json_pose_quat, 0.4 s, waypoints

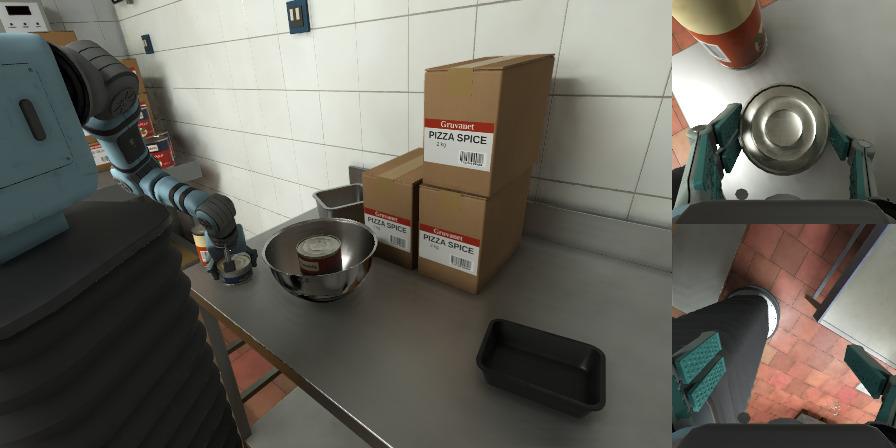R 252 -289 374, 0 0 -100, 0 -100 0, 120. L 64 410 34, -25 43 -87, 87 50 0, 84. Camera 545 -289 521, -25 86 -44, 97 23 -9
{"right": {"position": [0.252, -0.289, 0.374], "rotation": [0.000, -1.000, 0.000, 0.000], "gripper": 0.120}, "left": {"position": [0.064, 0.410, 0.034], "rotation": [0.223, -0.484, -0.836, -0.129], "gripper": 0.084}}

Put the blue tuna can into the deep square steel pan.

{"left": {"position": [0.090, 0.446, 0.098], "rotation": [0.247, -0.486, -0.826, -0.144], "gripper": 0.072}}
